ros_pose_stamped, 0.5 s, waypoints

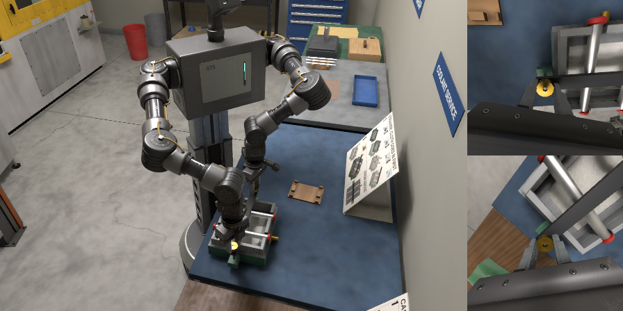R 594 -209 965, 0 0 -100, -29 96 0, 30. L 377 -8 965, 0 0 -100, 50 -87 0, 30. Base. Camera 1289 -518 1954, -71 33 -62, 44 90 -3
right_pose: {position: {x: 0.5943, y: -0.2090, z: 0.9646}, orientation: {x: -0.149, y: 0.989, z: 0.001, w: 0.001}}
right_gripper: {position: 0.0303}
left_pose: {position: {x: 0.3773, y: -0.0083, z: 0.9646}, orientation: {x: -0.966, y: -0.259, z: -0.001, w: 0.000}}
left_gripper: {position: 0.0300}
base: {forward: 0.0000, left: 0.0000, turn_left: 0.000}

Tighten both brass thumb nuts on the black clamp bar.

right_pose: {position: {x: 0.5945, y: -0.2090, z: 0.9643}, orientation: {x: 0.153, y: 0.988, z: 0.002, w: 0.000}}
right_gripper: {position: 0.0453}
left_pose: {position: {x: 0.3770, y: -0.0079, z: 0.9643}, orientation: {x: -0.999, y: 0.041, z: 0.000, w: 0.001}}
left_gripper: {position: 0.0427}
base: {forward: 0.0001, left: 0.0000, turn_left: -0.001}
